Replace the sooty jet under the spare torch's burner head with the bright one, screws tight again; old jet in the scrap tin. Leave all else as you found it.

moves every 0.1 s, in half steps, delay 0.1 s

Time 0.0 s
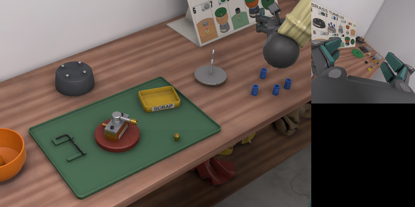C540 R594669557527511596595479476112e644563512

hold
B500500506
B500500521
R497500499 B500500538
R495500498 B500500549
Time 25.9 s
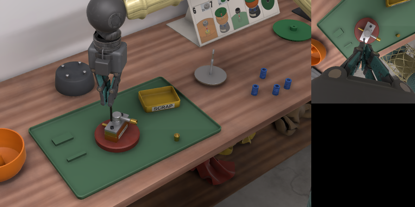C540 R474692492500600501590500457004e581624548

R492492506500608500500e501462479
R493492508500610500500e501464479
R494494510500612500500e503462480
R497498511500610500500e505462479
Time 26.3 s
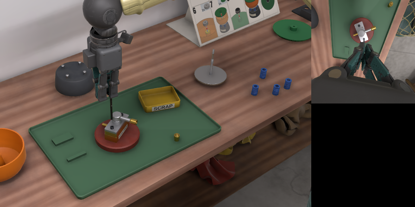C540 R473690494500600500529500404004e581616544

R500500509500610500500e507462478
R503498510500612500500e507460478
R503498510500612500500e509458478
R505498511500612500500e510458475
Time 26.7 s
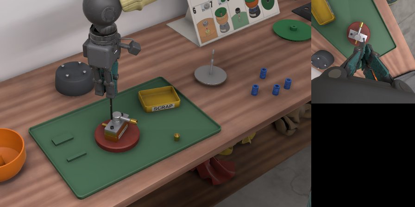C540 R473690496500600500448500414004e583607539

R508498507500610500500e512456471
R509498504500610500500e510452468
R511498503500612500500e509450461
R512500501500612500500e510450459
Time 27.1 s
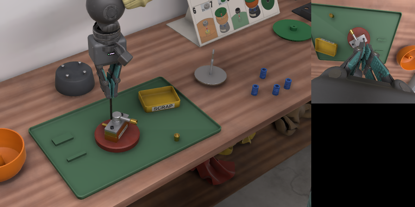C540 R475690498500600500402500482004e585597532

R513500498500612500500e508450453
R512498496500612500500e504448446
R509498495500610500500e503448440
R508498494500608500500e500448430
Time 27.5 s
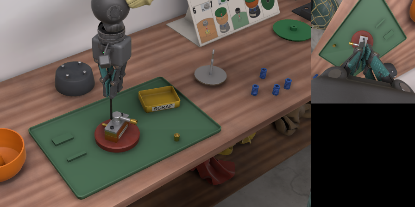C540 R477690497500600499421500561004e586586520

R507498492500590500500e495444411
R504498494500566500500e491444395
R501498497500538500500
Re496488471
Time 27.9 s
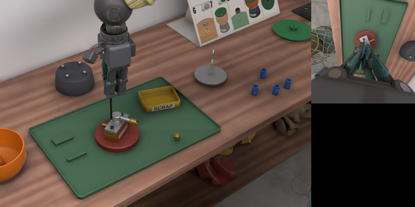C540 R478690496499600500462500592004e584576502

hold
hold
hold
hold
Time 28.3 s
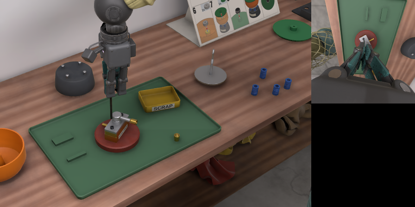C540 R478690496499600499462500593004e584575501

hold
hold
hold
R501512497502502499500e492496480
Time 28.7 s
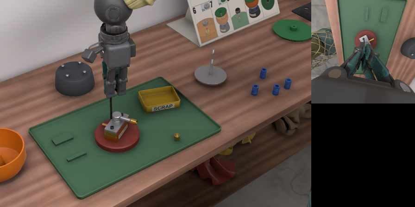C540 R478690496499600499462500593004e584575501

R501524497e483494464
R500528496e483498466
R501524497e486500473
R503518501e489500479
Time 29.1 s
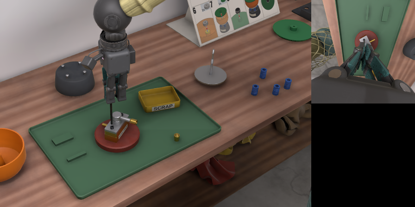C540 R478696496500600500463500593004e581575495

R501512502e491498482
R500508500e492500488
R499508498
hold
